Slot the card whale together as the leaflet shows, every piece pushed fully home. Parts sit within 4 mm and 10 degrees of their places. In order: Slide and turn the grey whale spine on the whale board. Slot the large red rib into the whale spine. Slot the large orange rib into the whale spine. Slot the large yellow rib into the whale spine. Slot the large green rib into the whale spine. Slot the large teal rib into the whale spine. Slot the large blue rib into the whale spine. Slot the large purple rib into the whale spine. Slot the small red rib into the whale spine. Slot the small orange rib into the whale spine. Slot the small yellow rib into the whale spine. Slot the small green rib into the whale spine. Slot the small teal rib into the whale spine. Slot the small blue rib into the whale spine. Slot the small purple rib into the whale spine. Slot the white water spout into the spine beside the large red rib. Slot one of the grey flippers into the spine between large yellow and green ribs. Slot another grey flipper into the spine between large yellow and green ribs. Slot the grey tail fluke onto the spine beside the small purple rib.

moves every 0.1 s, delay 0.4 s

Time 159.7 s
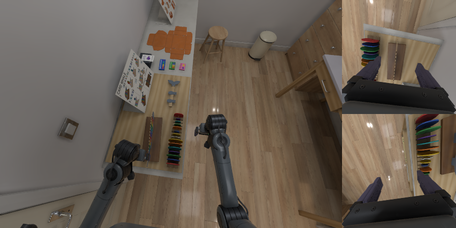C567 R546694302500600500401500513094e555653213 L457686271500600500401500513094e421649190

hold
B500499502
B500497506
B501495512
B502492518
B502489524
B502486530
B503484535
B503482540
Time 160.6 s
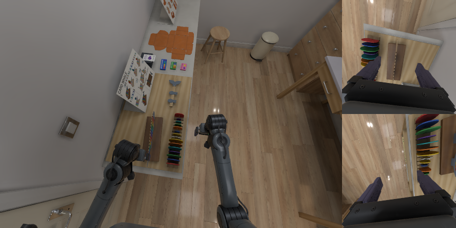C567 R546694303500600500401500511094e556653215 L456686271500600500401500512094e422649188

B504479546
B504477551
B505475555
B505473559
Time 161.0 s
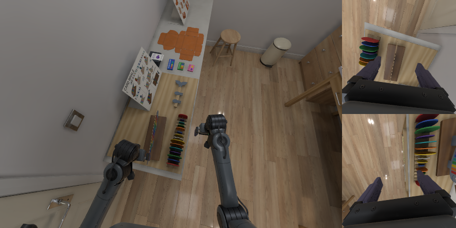C567 R550696299500600500400500510094e561655211 L461687265500600500400500510094e429650181

B506471564
B506469568
B507468571
B507467574
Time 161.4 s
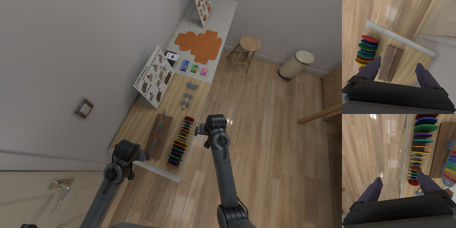C567 R549696300500600500400500508094e562655213 L461687265500600500400500508094e431650180

B507466577
B508464579
B508463580
B508463582
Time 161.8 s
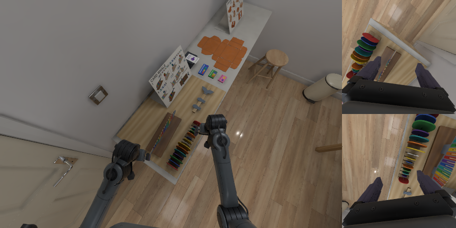C567 R543690304500600500400500508094e557649218 L455682269500600500400500508094e426644184

B508463583
B508463583
B509463583
B509463583
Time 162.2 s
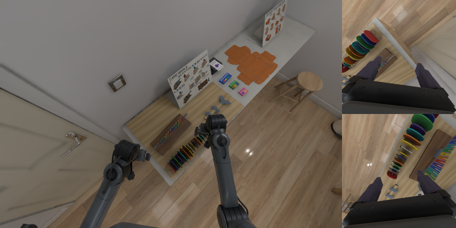C566 R548688303500600500400500506094e564647217 L461680266500600500400500506094e433643180

B508463582
B507463581
B508464580
B508465578
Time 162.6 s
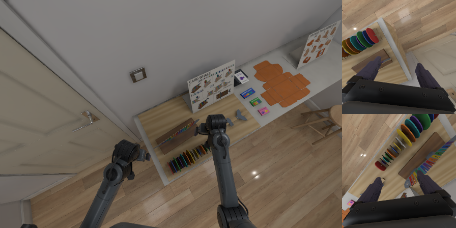C567 R547694302500600500400500506094e562653216 L459686265500600500400500506094e431649179

B507466575
B507468572
B506469569
B506470565
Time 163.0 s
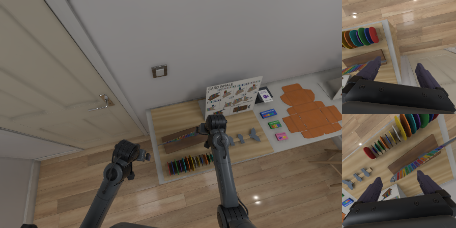C567 R545690304500600500400500506094e560649218 L457682268500600500400500506094e429645182

B506472561
B505474557
B504477553
B504479548
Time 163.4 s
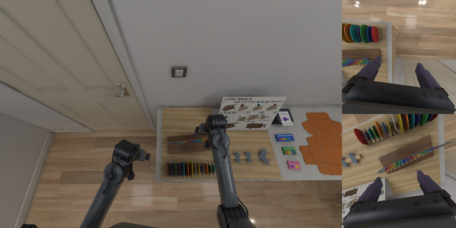C566 R543693303500600500400500508094e556652216 L455684268500600500400500508094e425647183

B504481543
B503483537
B502485532
B502488527
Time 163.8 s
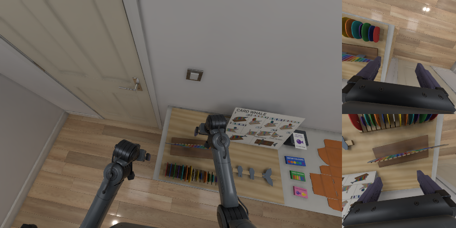C567 R553693300500600500401500510094e564651212 L464684267500600500401500511094e431647183

B502490521
B501493515
B500496509
hold
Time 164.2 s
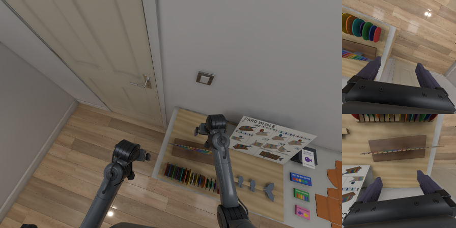C567 R544696303500600500400500510094e555655215 L455687270500600500401500510094e422650187

hold
hold
L501500500
L505499502501500500500
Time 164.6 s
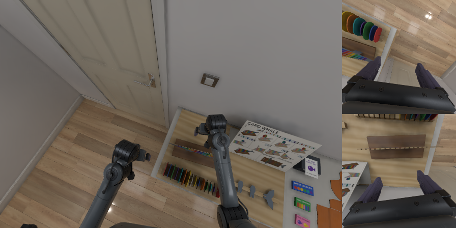C567 R550688300500600500401500512094e558647211 L460680269500600500401500513094e424642188

L511498505502501499500
L518496509504501498500
L527494511505501497500
L533492512506502497500
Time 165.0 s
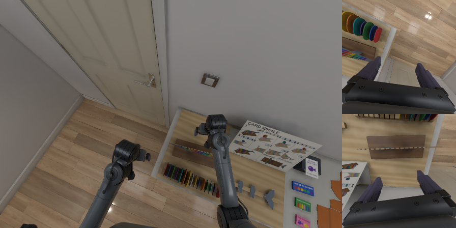C567 R550688300500600500401500513094e558647211 L461680270500600501401500513094e424643189

L539491512508503496500
L543490510509503495500
L547489507509503495500
L550489503509504495500
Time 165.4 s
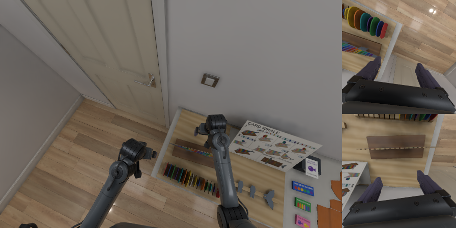C567 R550688300500600500401500513094e558647211 L470678273503600507401502515094e424644193

L551490498509505494500
L549493492508505493500
L545497486507505494500
L540501481506505494500
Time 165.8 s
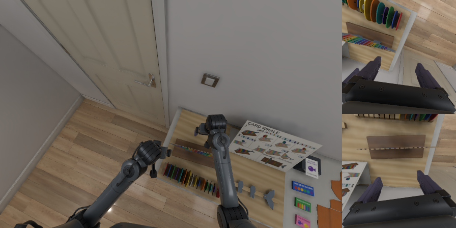C567 R550688300500600500401500513094e558647211 L493672277511597522402506521094e422646209

L533506477505506495500
L525513473504506496500
L516519472503505497500
L506524473502505499500
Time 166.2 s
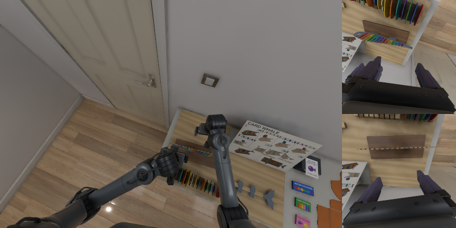C567 R550688300500600500401500513094e558647211 L513671272521593531405512529094e419646226

L496528474501504501500
L487532477499503502500
L479534481499502503500e491486523
L473534484499501503500e492484525
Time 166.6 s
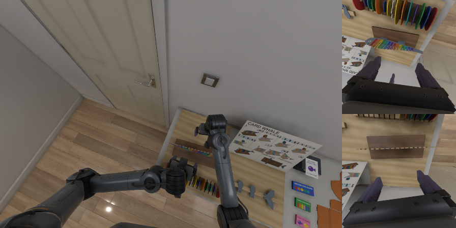C567 R550688300500600500401500513094e558647211 L520679260527590535408513537094e416640244

L469531490499500504500e491484522
L466529491498499505500e491486516
L466526494498499505500e491487513
L469521498499499505500e492489511
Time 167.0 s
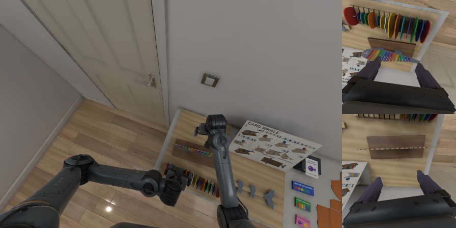C567 R550688300500600500401500513094e558647211 L513692252524591534409510540094e413635253

L472517499499498504500e493491508
L477513500499498503500e494493506
L484509501499499503500e496495504
L491505500e498498501
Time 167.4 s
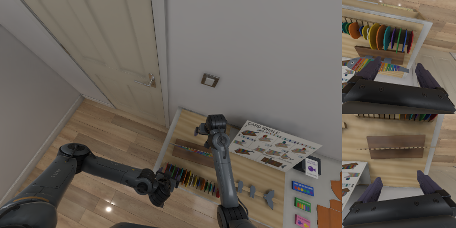C567 R550688300500600500401500513094e558647211 L497705249517593533408503538094e409627264

Le498500500
hold
hold
hold
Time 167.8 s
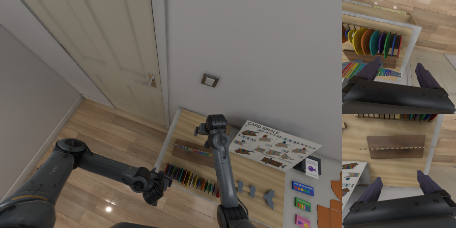C567 R550688300500600500401500513094e558647211 L490709249513594532407500537094e407624267

hold
R500500500500501500500
R499501499500504499500
R498503498500508499500
R497504498499512499500
R496505497499516498500
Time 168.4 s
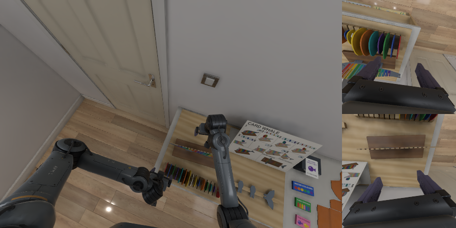C567 R550688300500600500401500513094e558647211 L489709249512594532407500537094e407624266

R495506496500520497500
R495508494500523497500
R494510493500526497500e507500497
R494511491501528496500e507500497
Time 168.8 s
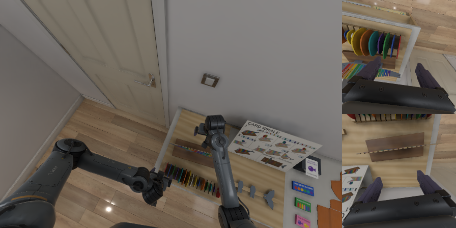C567 R549689299502600499404502527094e560647211 L489709249512594532407500537094e407624266

R495513489501529495500e511499497
R497513488501531495500e512499498
R497513488502532495500e512499498
R498514486503531494500e512499497
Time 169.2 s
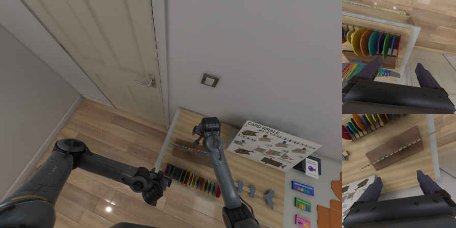C567 R546693297506600498421507561094e564647210 L489709249512594532407500537094e407624266

R500515485503530494500e512499497
R501514485503529494500e511499497
R501513486504527494500
R502512486504524495500
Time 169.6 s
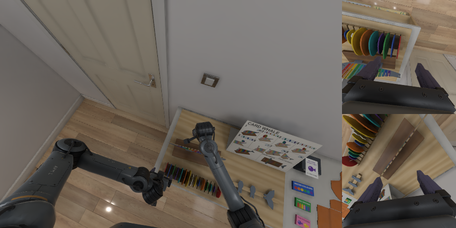C567 R545699291513599496458510590094e570647209 L489709249512594532407500537094e407624266

R503511487503521496500
R503509489503518496500
R502507492503514496500
R501505494502510497500
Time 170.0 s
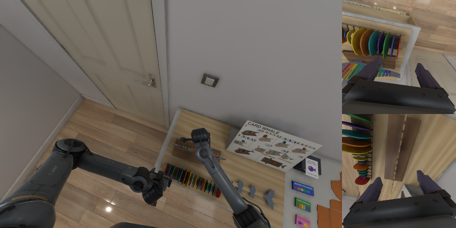C567 R545705284520598494500506600094e575646208 L489709249512594532407500537094e407624266

R501503496501505499500
R500501498500502500500
hold
hold
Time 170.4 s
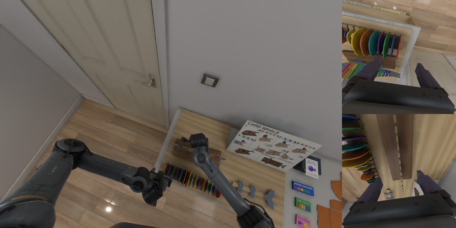C567 R547709280525597493526501597094e578645208 L489709249512594532407500537094e407624266

hold
R503507502500500500460
R506514505500500500460
R506518505500500500460
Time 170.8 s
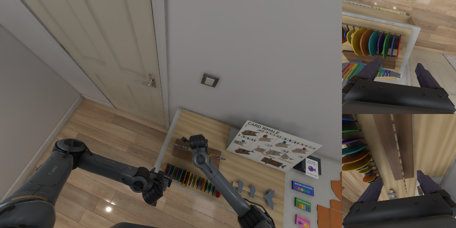C567 R547710279525597492529500596094e578645208 L489709249512594532407500537094e407624266

R505519504
R502518502501500500460
R501516501501500500460
R500512501500499500469
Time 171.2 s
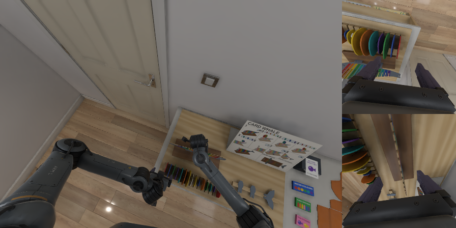C567 R548714281525597492529500596087e575646208 L489709249512594532407500537094e407624266

R500508501
R500504500
hold
hold
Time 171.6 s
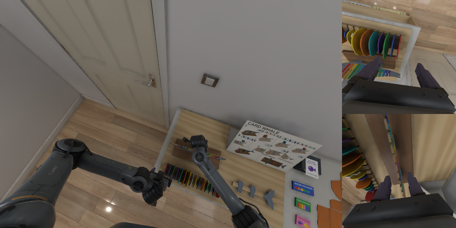C567 R549722281525597493529500596030e571647208 L489709249512594532407500537094e407624266

R500500500500500500480
R500500500
hold
hold
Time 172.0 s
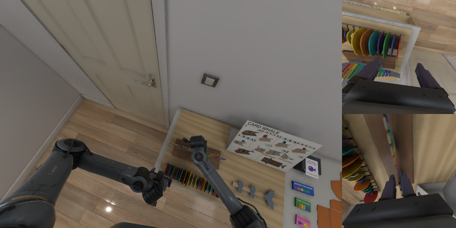C567 R549723281525597493529500596020e571647208 L489709249512594532407500537094e407624266

hold
hold
R500494500
R501489501500499500500
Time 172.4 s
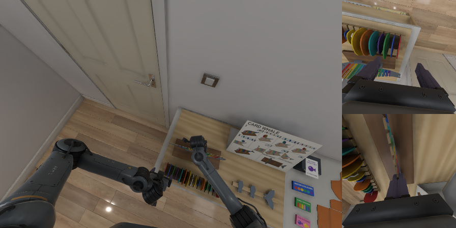C567 R549723282525597493528500596004e571647208 L489709249512594532407500537094e407624266

R504490508500493500500
R507495515501486500500
R508495519501479500500
R509495522500475499500
R508497524500473499500
R507498523500473500500
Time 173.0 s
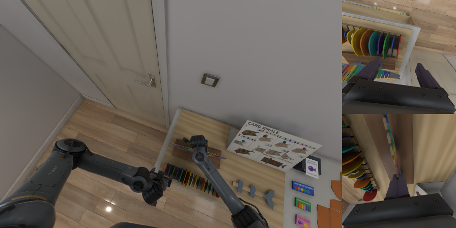C567 R550721283525597494521500598004e572646208 L489709249512594532407500537094e407624266

R505498521500473500500e507498504
R504498520500473500500e508497506
R503497520500473499500
R501497518500473499500
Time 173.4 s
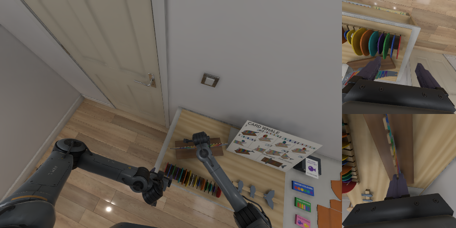C567 R554720293525597505481500598004e575646210 L489709249512594532407500537094e407624266

R499498516500473500500
R499498514500473500500
R498497512501473500500
R497497511501473500500
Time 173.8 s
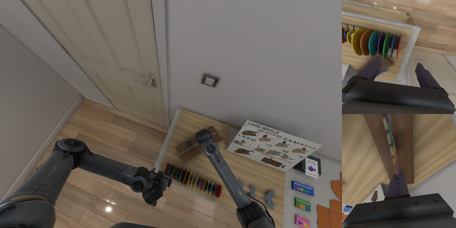C567 R555720302521597515441500581004e578645213 L489709249512594532407500537094e407624266

R496498508500473499500
R497497506500473499500
R496497504500473500500
R495498502500473500500e511495507
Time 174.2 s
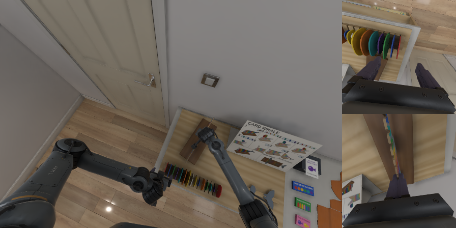C567 R554720307512597523412499548004e580644214 L489709249512594532407500537094e407624266

R495498499501474499500
R496498495501473499500
R495498491500472499500
R495498490500473500500
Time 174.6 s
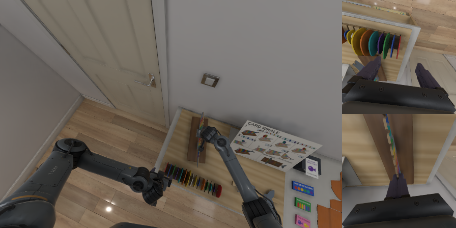C567 R552720310501597525400499506004e583643217 L489709249512594532407500537094e407624266

R496498487500473500500
R497498482500473499500
R497498479500473499500
R497498476500473500500
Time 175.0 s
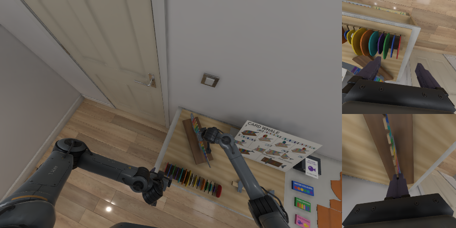C567 R550720307491597524407500464004e589640219 L489709249512594532407500537094e407624266

R498498472500473500500
R499499470500474500500
R500500474500480500500
R500502482500487500500
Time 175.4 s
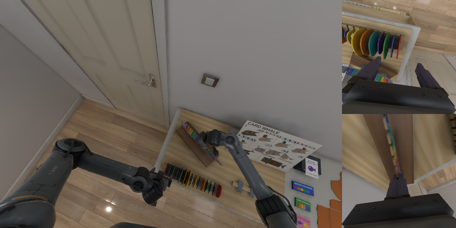C567 R548720298481597518431500428004e595638218 L489709249512594532407500537094e407624266

R500505491500493500500
R500507498500498500516
R501504501
hold
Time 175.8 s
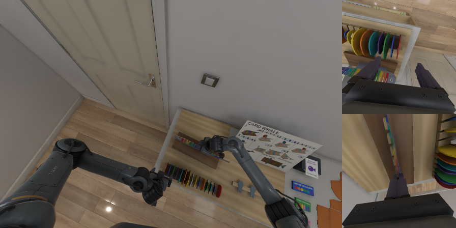C567 R548721286476597510460500408004e600635215 L489709249512594532407500537094e407624266

hold
R500500500500500500500
hold
hold
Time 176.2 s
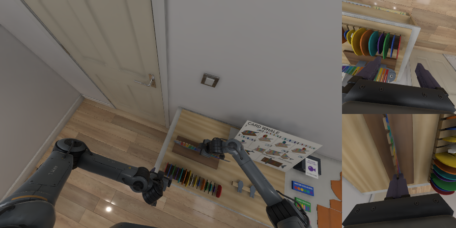C567 R548723285476597509464500407004e600636215 L489709249512594532407500537094e407624266

hold
R500492499 L501505501500500500460
R500483499 L502511502500500500460
R502478500501500502500 L503513503500500500460
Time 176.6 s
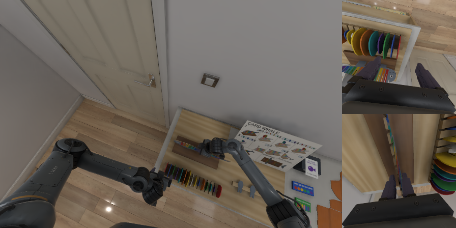C567 R548723285476597509464500407020e600636215 L489709249512594532407500537094e407624266

R505476499501500504500 L503512502500500500460
R515476495502500506500 L502512502500500500460
R526477493503500508540 L502512503500500500460
R536482490504500509540 L503511502500500499462
